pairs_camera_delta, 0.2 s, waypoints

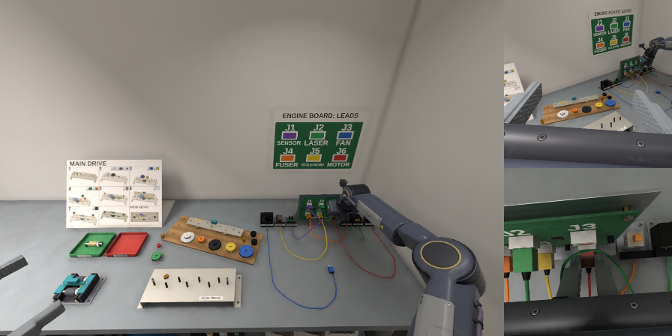R 350 207 889, -1 52 85, 100 0 1, 16. L -333 180 313, 50 -36 79, 85 39 -36, 110. Base. Camera 682, 0 -87 -49

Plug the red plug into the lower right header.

R: position x=+0 y=+3 z=-6 rotation rx=+0.1 ry=-0.1 rz=+0.0 grip=-16 | L: position x=+0 y=+0 z=+0 rotation rx=+0.1 ry=+0.0 rz=+0.0 | base forward=+0 left=+0 turn_left=+0.0
